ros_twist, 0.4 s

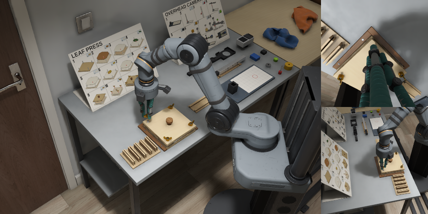R 528 -154 888, 0 -1 -100, 69 -72 1, 17. Base. Camera 376 953 2057, 6 -70 -71, -100 -9 1

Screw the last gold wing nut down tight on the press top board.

twist: {linear: {x: 0.002, y: 0.006, z: -0.004}, angular: {x: 0.00, y: 0.01, z: 0.05}}
gripper: {position: 0.009}
cmd_vel: {linear: {x: 0.000, y: 0.000}, angular: {z: 0.000}}
